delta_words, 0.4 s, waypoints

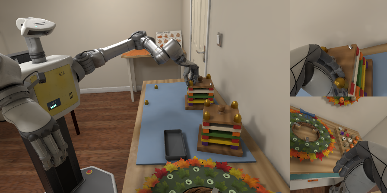R -248 298 351, 0 100 0, 79 0 -61, 30, tips 15 28 134, 25 73 135, 7 74 135, -11 74 132. L 227 386 985, 0 100 -1, -89 0 -45, 22, tips 15 -30 134, 25 -68 135, 7 -68 136, -12 -67 131. Base. Camera 558, -3 42 91, 100 8 0

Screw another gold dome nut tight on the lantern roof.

R away 1 tipaway 0 open 1t500500500i500500500 L right 0 tipaway 1 cw 20 close 18t502483496i499508498m500505498r500504500 B500500500
